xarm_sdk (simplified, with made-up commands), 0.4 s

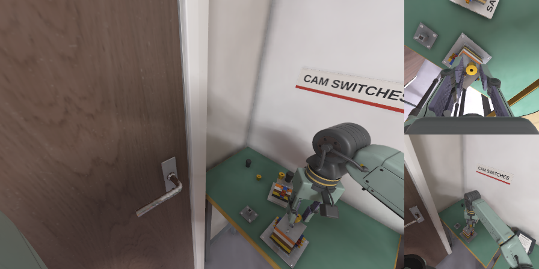R 595 -36 115, 0 0 -100, 35 -94 0, 28. Base. Camera 230 49 549, 70 45 -55, 54 -84 0
arm.set_servo_cartesian([595.3, -35.7, 115.0, -180.0, -0.1, 20.5])
arm.set_gripper_position(198)
base.move(0.0, 0.0, 0.0)

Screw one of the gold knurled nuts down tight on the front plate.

arm.set_servo_cartesian([595.4, -36.1, 114.4, -179.8, -0.1, 15.0])
arm.set_gripper_position(92)
base.move(-0.1, -0.1, 0.0)
